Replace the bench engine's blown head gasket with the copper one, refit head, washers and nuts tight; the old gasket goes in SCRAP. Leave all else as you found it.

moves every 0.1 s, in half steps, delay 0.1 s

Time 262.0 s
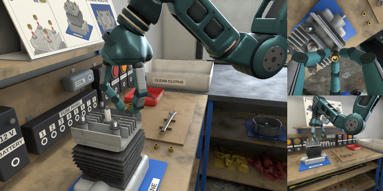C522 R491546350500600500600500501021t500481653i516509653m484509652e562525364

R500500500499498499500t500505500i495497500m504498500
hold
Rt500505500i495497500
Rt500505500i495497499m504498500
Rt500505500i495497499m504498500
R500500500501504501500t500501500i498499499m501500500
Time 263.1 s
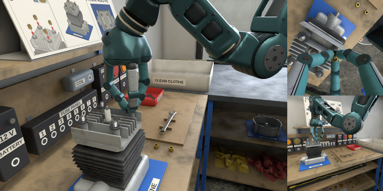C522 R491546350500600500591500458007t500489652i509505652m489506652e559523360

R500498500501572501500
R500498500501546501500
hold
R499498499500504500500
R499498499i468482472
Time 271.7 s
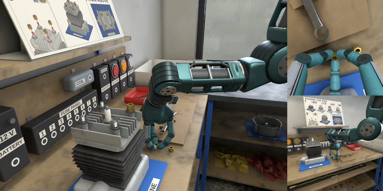C522 R506595382500600500531500405009t500487652i510506652m489506652e577530371

R500488500
R500474500
R500450500500496500500
R499428499500490500500
R496408499499484499500
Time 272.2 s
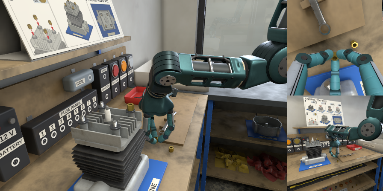C522 R506582382500600500536500407008t500487652i510506652m489506652e578530371

R494396497499480499500
R489392494500480500500
R483394489501478499500
R470398479501478499500
R460404469500478500500
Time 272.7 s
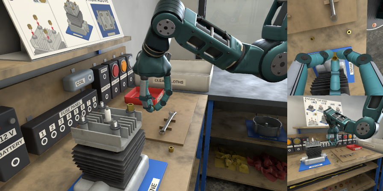C522 R501553379499600500554501416008t500487652i510506652m489506652e570528370

R448416456499478499500
R438430446499478499500
R431448437500478500500
R431464428500478500500
R432482421500480500500
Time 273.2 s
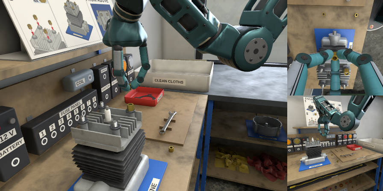C522 R485539365500600500569500427008t500487652i510506652m489506652e550518363

R433494414500480500500
R438500410499478501500
R445502411499480501500
R459510431499484501500
R474518455499488501500t500508496i491493494m510493494
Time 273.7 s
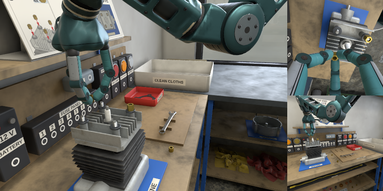C522 R469539341501600501581499442008t500487652i510506652m489506652e540507352

R489516480
R499506496
hold
R501500501499500501500
hold
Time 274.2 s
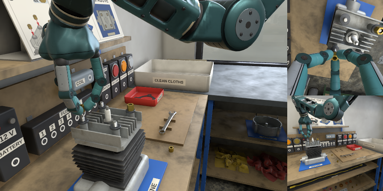C522 R468541340500600500582500443008t500487652i510506652m489506652e540507351

hold
R500506500i491493494m510493494
R500510500i491493494m509493494
R500512500i491493494m509493494
R500512500i491493495m509493494
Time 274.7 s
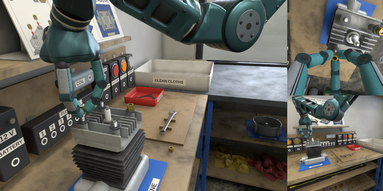C522 R468542339500600500582499443008t500487652i510506652m489506652e540507351

R500512500i491493495m509493495
R500512500500504500500i491493495m509493495
R500508500500530500500i491493495m509493495
R500502500500558500500i490493494m510493494
R499504499501570499500i491493494m510493494
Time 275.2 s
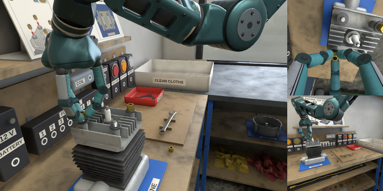C522 R468544340500600499568500427008t500487651i510506652m489506652e539505350

R499504499501572499500i491493495m510493495
R500502500500574500500i491493495m509493495
R499502501500568500500i491493495m509493495
R499502501500542497500i491493495m509493495
Ri491493495m510493495
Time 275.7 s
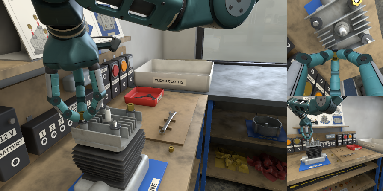C522 R468544339500600500516500401008t500487651i510506652m489506652e531495346

R499502501500502500500i491493494m510493494
Ri490493494m509493494
Ri490493494m509493494
Rt500505498i493495496m507495496
Rt500502499i498498499m503498499
Rt500499500i501500500m499500500
R500504500t500499500i501501500
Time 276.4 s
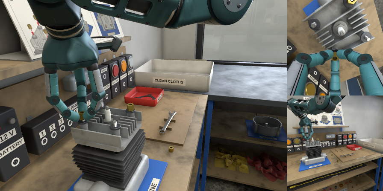C522 R468544339500600500515500401010t500487652i511507652m489507652e531495346

Rt500498500i502501500m498501500
Rt500497500i502501500m498501500
Rt500494500i505503500m494503500
R500498500
Ri504502500
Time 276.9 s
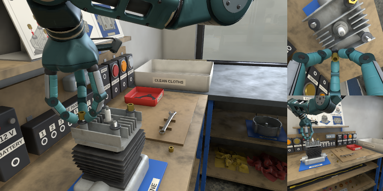C522 R468545339500600500515500401022t500480652i516509652m483510652e531495346

R500496500
R503496500t500499501
R517498494
R531500491
R524500510
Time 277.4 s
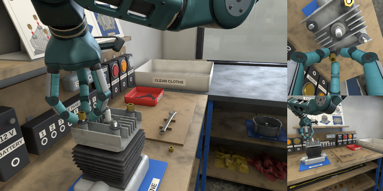C522 R471544338500600500515500401025t500479653i518510652m482510652e534498346

R503500531
R479500535
R459502530m503498499
R455502509m507496498
R462500485
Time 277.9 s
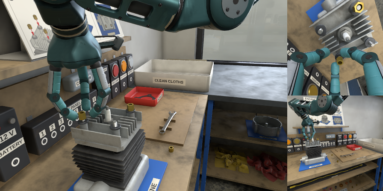C522 R466545344501600500515500401026t500479653i518510652m481511653e530494348

R483498463m501499500
R498498448
R514498452i493496498
R531502474
R538502504
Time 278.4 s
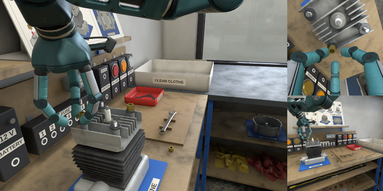C522 R467544335499600500515500401028t500474654i518510652m482510653e530492344

R547504524t500504498i500500499
R535502535t500507498i501500500
R509496540
R479500533t500501500
R456504527m505497498
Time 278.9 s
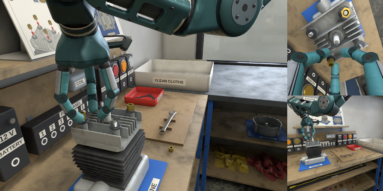C522 R472544341500600499516499401029t500480652i518510652m476514655e534499348

R451502513t500499500m507496497
R460500492
R484498468m501499500
R500496446i495497498
R514498446i492496498
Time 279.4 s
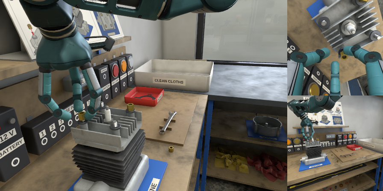C522 R465544337500600500515499401026t500479652i520512653m482510653e527489345

R530504470m499500500
R538504504i498499500
R545504525t500504499i501500500
R537502537t500507498
R510496541
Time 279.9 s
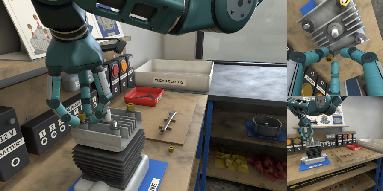C522 R472545340500600499515499401026t500479653i518510652m481511653e535500347

R480500531t500501500
R458504526m506496498
R452504511t500499500m509495497
R460500489m505497498
R484496465m501499500
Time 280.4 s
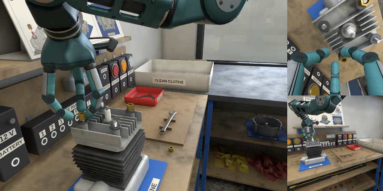C522 R464545344502600500515500401028t500479652i523513654m483510652e528491348

R500498446
R514500449i492495498m499501501
R531504472
R538502504i498499500
R545504525t500505499
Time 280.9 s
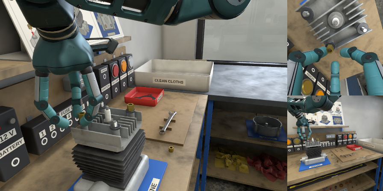C522 R469545337500600500515500401027t500474654i517510652m482510653e532495345

R537502537t500508498i501501500
R509496540t500504499
R480500531t500501500
R456504527t500499500m506497497
R451504513m508495496
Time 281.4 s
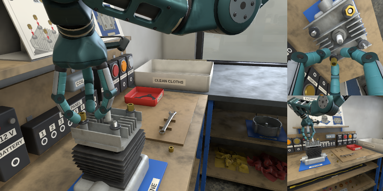C522 R467545343501600500515500401026t500480652i518510652m481511653e532497349

R462500490m505497498
R483496466m501500500
R500498446i495497499
R514500446i493496498
R530504467i494496498
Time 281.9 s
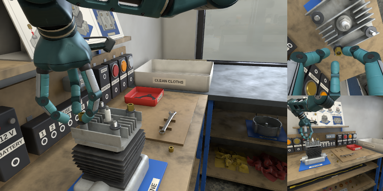C522 R466545336500600500515500401025t500479652i519511653m483510652e529490344

R537502503i499499499
R545502525
R538502538t500507498i501501500
R511498540
R480502531t500501500
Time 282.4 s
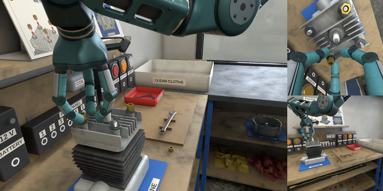C522 R473545341500600499516499401029t500480652i518510652m476514654e535500348

R456504527
R451504513t500499500m508496497
R460500492500502500500
R483496466m501499500
R498496448i494496498
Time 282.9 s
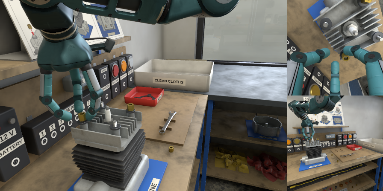C522 R464545342502600500514500401029t500479652i525514654m483510652e527490347

R514498449i491495498m499501501
R531502472i494496498
R538504504i499499500
R545504525
R537502537t500507498
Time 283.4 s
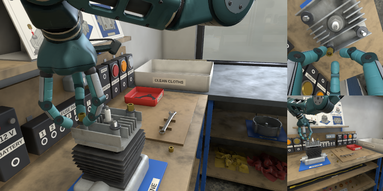C522 R471545339500600500515500401025t500478652i517510652m482510653e534498346

R509496540
R480500531t500501500
R460504526m506497498
R470504504m508495497
R493500482
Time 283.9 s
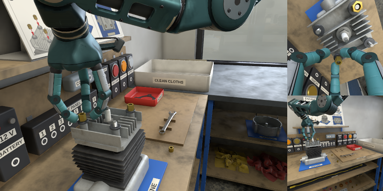C522 R467546343501600500514500401025t500480652i517510652m481511653e531496348

R507496476m501499499
Rm499500500
hold
hold
hold
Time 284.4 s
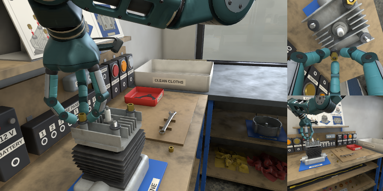C522 R468545339500600500514500401024t500480652i517510653m483510652e531495346

hold
R500500503
R500500500
hold
hold
